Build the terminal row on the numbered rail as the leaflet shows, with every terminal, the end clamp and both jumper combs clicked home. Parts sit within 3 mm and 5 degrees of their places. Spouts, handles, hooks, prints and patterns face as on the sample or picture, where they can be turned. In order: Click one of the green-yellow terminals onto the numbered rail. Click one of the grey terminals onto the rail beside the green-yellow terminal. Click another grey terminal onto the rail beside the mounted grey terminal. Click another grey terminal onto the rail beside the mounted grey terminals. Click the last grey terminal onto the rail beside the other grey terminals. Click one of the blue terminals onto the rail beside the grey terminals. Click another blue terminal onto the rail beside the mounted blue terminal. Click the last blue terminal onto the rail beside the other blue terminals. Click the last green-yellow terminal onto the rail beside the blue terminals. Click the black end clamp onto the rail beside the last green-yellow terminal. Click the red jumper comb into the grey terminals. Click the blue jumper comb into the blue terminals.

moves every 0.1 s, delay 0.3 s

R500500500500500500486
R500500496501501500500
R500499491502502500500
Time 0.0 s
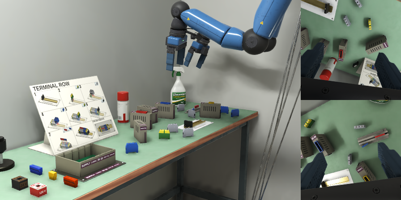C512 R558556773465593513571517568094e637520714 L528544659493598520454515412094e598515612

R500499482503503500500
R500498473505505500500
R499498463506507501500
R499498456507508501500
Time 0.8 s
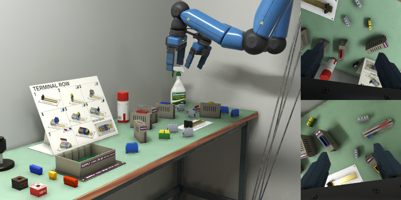C512 R557555753467590529580510560080e645522704 L528544659494598520454515412094e598515612

R500499453507509501500
R501499453507509500500
R502499452507508500500
R503499452507508501500
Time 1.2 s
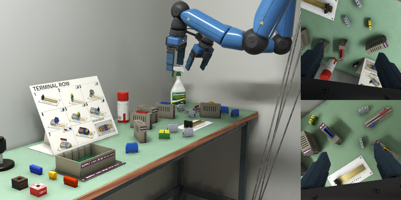C512 R557555732472585545587503549080e651522702 L528544659494598520454515412094e598515612

R505500456506508502500
R508501463505507502500
R509501472504505501500
R507502482503503501500
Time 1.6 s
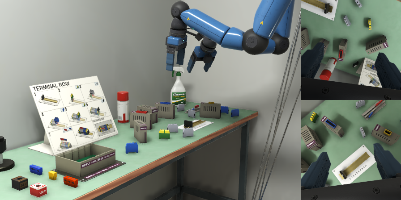C512 R558554712477578558593500537080e647522701 L528544659493598520454515412094e598515612

R505501491
hold
hold
hold
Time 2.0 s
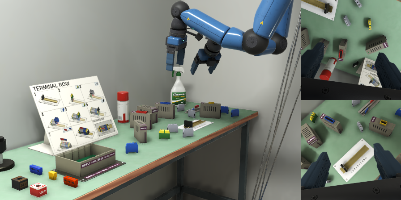C512 R561555701479574564595500531080e644522698 L528544659493598520454515412094e598515612

B502500498
B506500493
B511500485
B517499478
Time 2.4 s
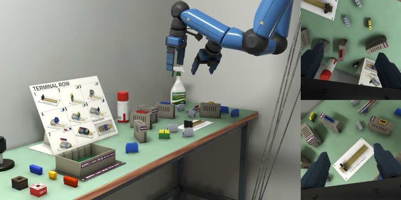C512 R561555701479574564595500531080e644522698 L528544659493598520454515412094e598515612

B522499472
B527499467
B530499462
B532498459
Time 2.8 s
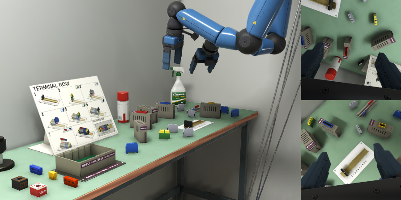C512 R559554707482574565597500526080e642522700 L524544667494598520449515415094e592515616

R500500500 B534498456
B535498455
B535498455
B534498456
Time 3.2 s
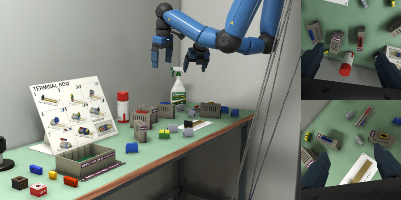C512 R554555722490574566599500514080e636522705 L513544687497598521440515422094e577515627

B532498458
B529498462
B526499467
B522500472
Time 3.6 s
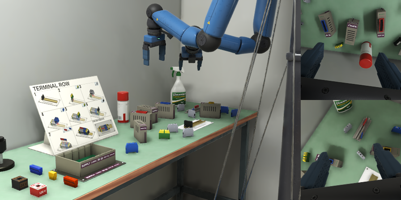C512 R551555741500574567600500501080e630522712 L506544711500598521429515431094e560515644

B517500478
B511499485
B506499492
hold
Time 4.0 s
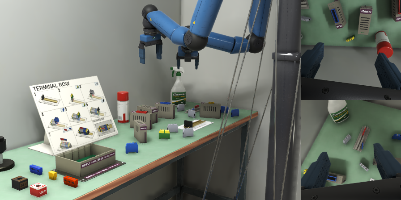C512 R550555754506575566600500491080e626522718 L502544729502598521423515438094e549515657

hold
hold
hold
hold
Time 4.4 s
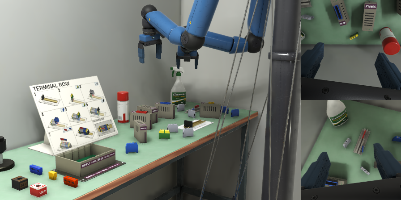C512 R550555757508574566599500489080e625522720 L502544733502598521422515440094e547515661

hold
hold
hold
hold
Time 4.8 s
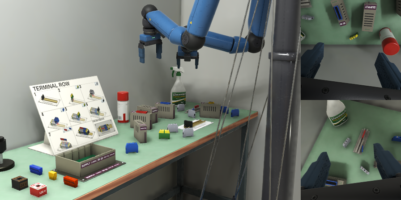C512 R550555756508574566599500489080e625522720 L502544733502598521422515440094e547515661

R498500500499502501483 L498498496501500501500
R496502501499503503500 L494496493503500503500
R492504502498506506500 L489494488505500506500
R489505502496509508500 L485492482507500508500
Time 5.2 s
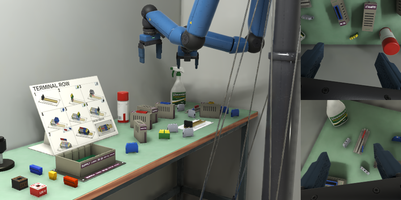C512 R550555756508575566599500488080e625522720 L502544733502598521422515440094e547515661

R487506503495510510500 L481489477508501510500
R485507503495512511500 L478487474509501511500
R484508503494513512500 L477487473510500512500
R484508503494513511500 L477486472510500512500
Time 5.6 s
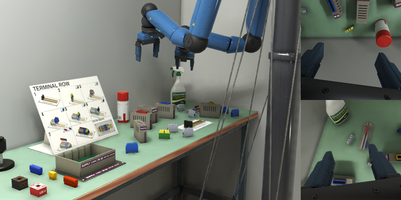C512 R546557758507578562597509478063e622521720 L497541726493595530420512441094e549517656

R483507502494513511500 L477486472510501512500
R482507500494513511500 L477486472510501512500
R481508499494513511500 L479487475508500511500
R480507499494514511500 L482489478507500509500
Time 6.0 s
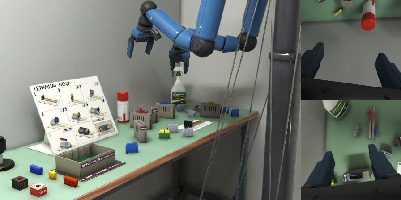C512 R539560759505584554588522458063e616520721 L486535714477587544418507443094e554520645

R479507498494514510500 L487492484505500507500
R478507497493514510500 L492495491503500505500
R479507498493514510500 L497498496
R479507498493514509500 L499499499
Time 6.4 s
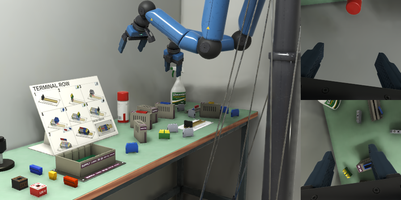C512 R529564759500589545570532436063e608519723 L477529703464576555417501445094e561521637

R478507497493514509500
R479506497492514508500
R479506498492514508500
R479506498492514508500
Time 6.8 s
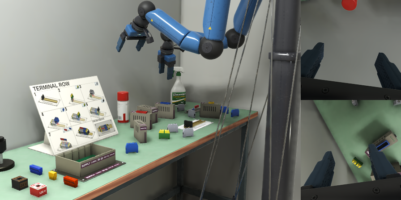C512 R521567758497593537552533421063e603517724 L476529702463574556417500445094e561522637

R479506498491514508500
R479506498491514508500
R479506498491514508500
R479506497490513507500
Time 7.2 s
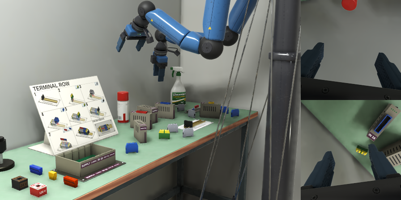C512 R511570757492596526529527408063e595514727 L476529702463574556417500445094e561522637

R479506497490513506500
R480505497490514506500
R482505497491513505500
R485504498492510504500
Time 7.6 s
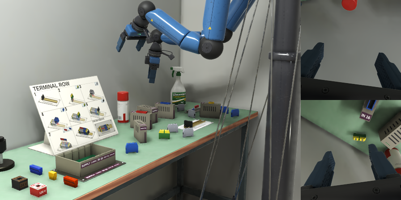C512 R502573756486598514506515401063e589510730 L476529702463574556417500445094e561522637

R489502499494507503500
R493501499497505502500
hold
hold
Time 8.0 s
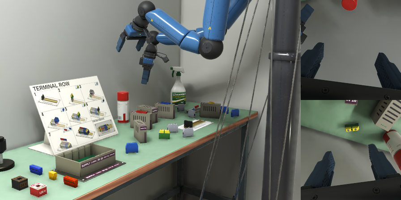C512 R494575755481598505488502401063e583506733 L476529702463574556417500445094e561522637

hold
hold
R500502500 L500502500
R500507500e500506501 L500507500e500507500
R500513500e500515500 L500513500e500515500
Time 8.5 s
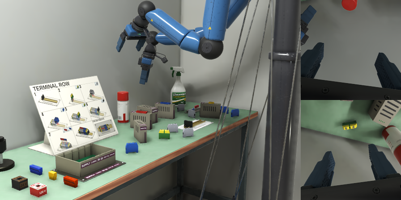C512 R493576755480598504485501401063e581505733 L476529702463574556417500445094e561522637

R500519500e500520501 L500519500e500520500
R500524500e499520501 L500524500e502521499
R500524500e499520501 L500525500e502521499
R500522500e500520501 L500523500e501521499
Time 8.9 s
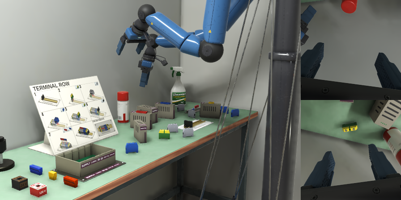C512 R493580755480598504485501401063e581508733 L476533702463574556417500445094e561525637

R500520500e500520501 L501520500e501520500
R500519500e500520501 L501519499e500520500
R500519500e500520500 L500519499e500520500
R500519500e500520500 L500519500e500520500
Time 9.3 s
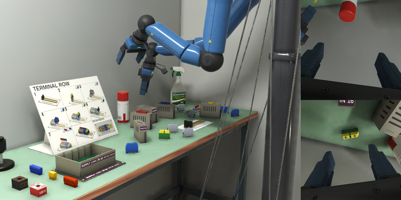C512 R493591755480598504485501401063e581517733 L476544702463574556417500445094e562534637

R500519500e500520500 L500519500e500520500
R500519500e500520500 L500519500e500520500
R500519500e500520500 L500518500e499520500
R500515500e501521500 L500515500e498520501
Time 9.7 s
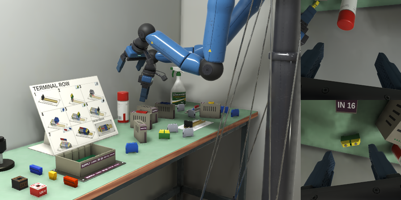C512 R493600755480598504485501401063e581526733 L476553702463574556417500445094e562543637

R500508500e502517500 L500509500e497515501
hold
hold
hold
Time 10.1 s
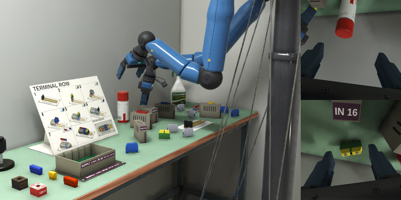C512 R493607755480598504485501401063e581537733 L476561702463574556417500445094e561553637

hold
hold
R500507501499501500500
R500514501
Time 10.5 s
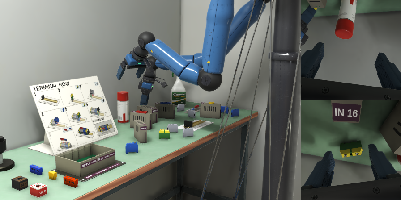C512 R493607755480598504485501401063e581537733 L476560702463574556417500445094e561553637

R500519501
R500522500
R500518500
R500510500
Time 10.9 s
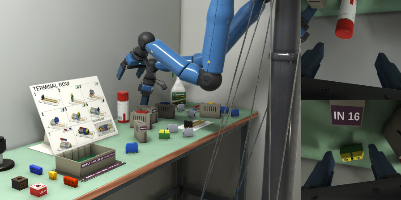C512 R493611755480598503484500401063e580536734 L476561702463574556417500445094e561553637

R500504500
hold
hold
R500500499500500500460
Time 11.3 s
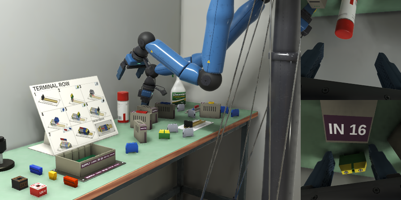C512 R493618755480598503484500401063e578534734 L476561702463574556417500445094e561553637

R500500499500500500460
R500500500500500500460
hold
R500500500500500500460
R500500500500500500460
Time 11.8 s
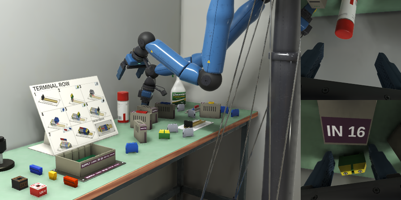C512 R493618755480598503484500401063e578534734 L476561702463574556417500445094e561553637

R500499500500500500490
R500495500500500500490
R501490500500500500490
R502479500500496501500
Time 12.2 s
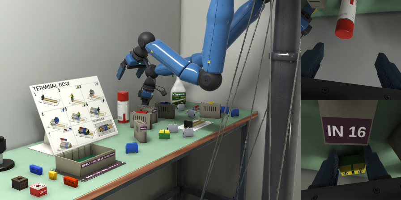C512 R493618755480598503484500401046e577534734 L476561702463574556417500445094e561553637

R504468499501492502500
R511461494501487503500 L501499500
R519459489501484503500
R526466481501483502500
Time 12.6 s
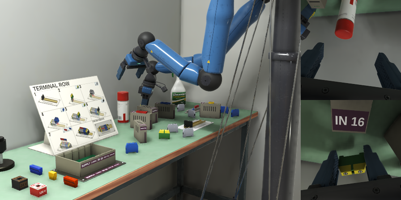C512 R493611755478598502488500401046e580536734 L476561702463574556417500445094e561553637

R529475473500483502500
R532486466500484501500
R534495462500484500500
R534502459500484500500
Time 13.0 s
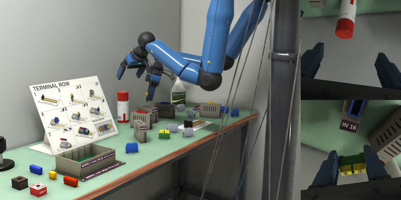C512 R504594747473596498514502401046e596546729 L476560702463574556417500445094e561553637

R535506459500484499500
R536509461500484499500
R537511464499484499500
R538512465499484499500
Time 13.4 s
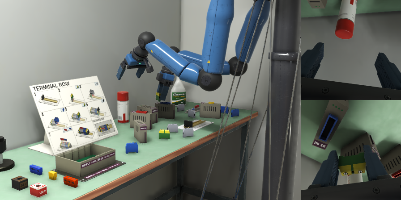C512 R517593732474596493535502406046e607550724 L476560702463574556417500445094e561553637

R539513466500483499500
R539513467501483498500
R538514468501484498500
R533515472500484498500
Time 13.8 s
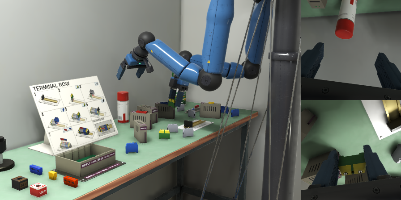C512 R533598716478597487557502418046e623553721 L476560702463574556417500445094e561553637

R526515478500485497500
R514517487500489498500
R505519495500494499500
R501516499
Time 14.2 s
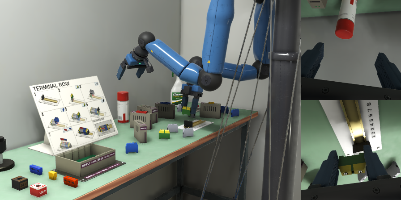C512 R548605702485597483576501434046e636553720 L476560702463574556417500445094e561553637

R500511500
R500505500
hold
hold
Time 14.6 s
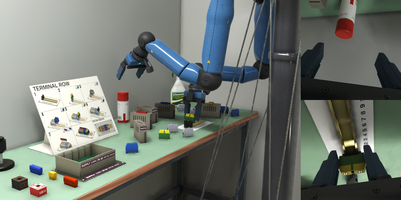C512 R551612700488598483581500441046e637553721 L476560702463574556417500445094e561553637

R500501500
R499503499
R498504498501499500500
R498504498
R498504498
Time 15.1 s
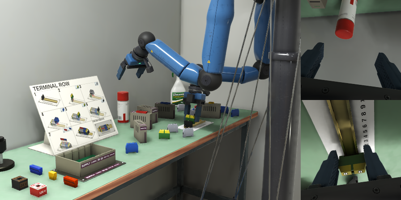C512 R551613700487598483580500441046e637553721 L476560702463574556417500445094e561553637

R499505499
R500506500
R500505500
R500505500
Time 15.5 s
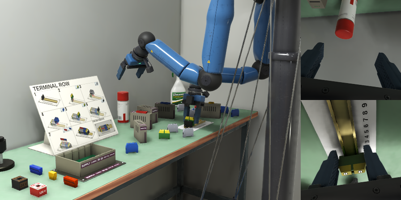C512 R550615699488598483581500441046e636553721 L476560702463574556417500445094e561553637

R500507500
R500509500
R500500500
hold
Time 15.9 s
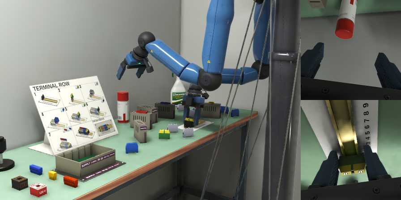C512 R550616699488598483581500441046e636553721 L476560702463574556417500445094e561553637

hold
hold
hold
hold
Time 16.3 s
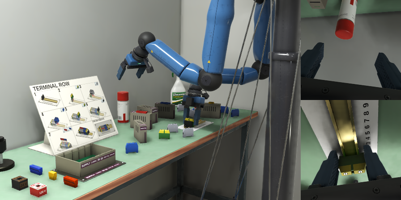C512 R550617699488598483581500441046e636554721 L476561702463574555417500445094e561553637

R500499500
R500498500
hold
hold
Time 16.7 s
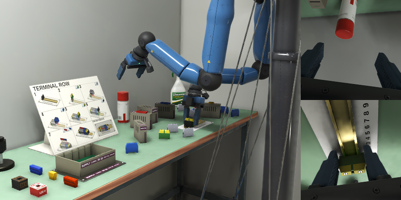C512 R550617699488598483581500441046e636553721 L476560702463574556417500445094e561553637

R500500500
hold
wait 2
R500500500500500500516
hold
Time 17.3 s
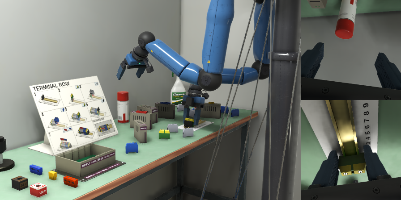C512 R550617699488598483581500441046e636553721 L476560702463574556417500445094e561553637

hold
hold
hold
hold
R501497500
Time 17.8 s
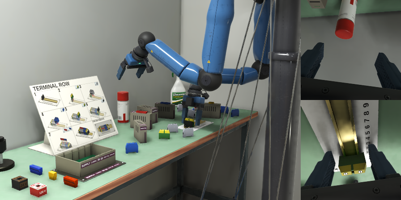C512 R550617699488598483581500441062e636553721 L476560702463574556417500445094e561553637

R501492500
R500487500
R499482501501499501500
R499479505503496503500
R498481514506492507500
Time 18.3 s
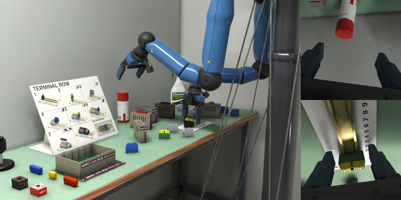C512 R550614699487598483581500441062e636553721 L476560702463574556417500445094e561553637

R496484525508489510500
R495486535510488510500
R495487542511488510500
R495489544512489509500
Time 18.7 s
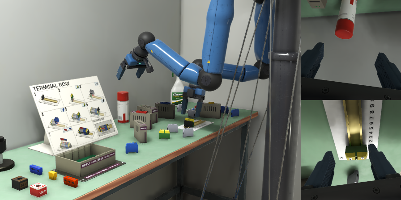C512 R549606704481598488585510449062e638553721 L476560702463574556417500445094e561553637

R495490544513489507500
R495492542513488506500
R496493540514488505500
R496494538514489505500
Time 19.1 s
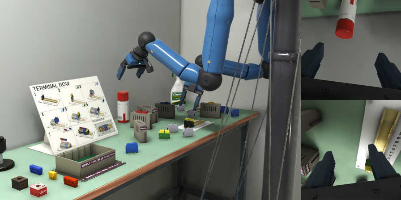C512 R547600722469595500590529468062e644553720 L476560702463574556417500445094e561553637

R496495537515489504500
R497497536515489502500
R497498535515489501500
R496498534516489501500
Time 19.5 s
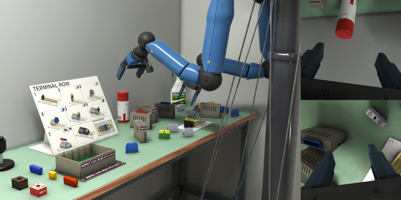C512 R545597739461591512591540492062e646552718 L476560702463574556417500445094e561553637

R497499534516490500500
R498500536515490498500
R497501537515490498500
R497502538515490497500
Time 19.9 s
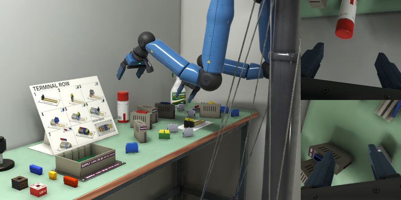C512 R544597755456586526590540517062e646552716 L476560702463574556417500445094e561553637

R497502538515490496500
R497503538516490496500
R498505535516490495500
R498506530515491494500
